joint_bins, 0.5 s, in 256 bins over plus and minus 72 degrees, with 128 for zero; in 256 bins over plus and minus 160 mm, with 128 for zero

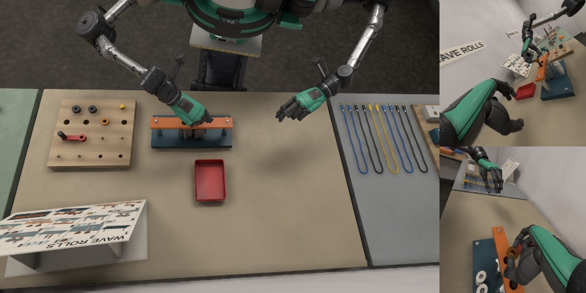R joints 49 49 -50 117 88 -66 -4, 387 -48 160, -23 19 -95, 46 88 6, 14, tips 17 27 107, 17 66 108, 7 45 63, -10 43 56, -22 42 51. L joints 91 114 -110 136 144 -26 -78, 339 243 175, 32 -39 -87, -55 67 -50, 50, tips 15 -14 124, 24 -79 126, 6 -79 126, -10 -41 66, -22 -39 59. Torso joints 321. Base. Camera 827 5 924, -41 3 -91, -13 99 9

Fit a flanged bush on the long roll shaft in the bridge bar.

126 128 127 127 127 130 126 0 128 128 128 128 128 128 128 128 128 128 128 128 128 128 128 128 128 128 128 128 128 128 133 128 128 128 128 128 128 128 128 128 128 128 128 128 128 128 128 128 128 128
